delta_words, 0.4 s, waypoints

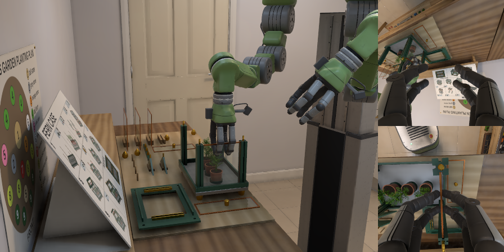R 99 385 1083, -1 100 -2, 23 -2 -97, 2, tips 18 -8 146, 18 9 146, -18 10 147, -18 -8 147. L 265 215 889, -63 76 12, -19 0 -98, 52, tips 18 34 147, 18 -33 146, -18 -33 146, -18 34 146. Base. Camera 550, 0 27 96, 100 1 0

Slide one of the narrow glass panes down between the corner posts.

R right 0 open 18t500491500i500509499m500508500r500489500 L right 0 tipaway 0 open 1t500499499i500500500m500500500r500500500 B500500500
